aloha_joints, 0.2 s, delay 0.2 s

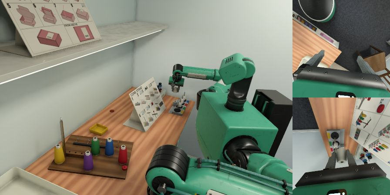R joints 82 135 -80 123 -107 92 -86, 138 -722 231, -12 -39 -91, 96 -29 0, 33. L joints 2 117 11 108 120 -94 21, 432 488 385, 0 0 -100, 0 100 0, 110. Torso joints 576. Base. Camera 516 779 881, -9 -90 -43, -99 6 8
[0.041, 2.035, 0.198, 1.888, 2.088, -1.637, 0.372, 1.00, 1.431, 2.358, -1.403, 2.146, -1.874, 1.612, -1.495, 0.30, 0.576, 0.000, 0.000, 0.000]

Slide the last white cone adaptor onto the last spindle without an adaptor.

[0.041, 2.033, 0.196, 1.892, 2.084, -1.634, 0.374, 1.00, 1.471, 2.424, -1.572, 2.064, -1.963, 1.477, -1.560, 0.21, 0.579, 0.000, 0.000, 0.000]
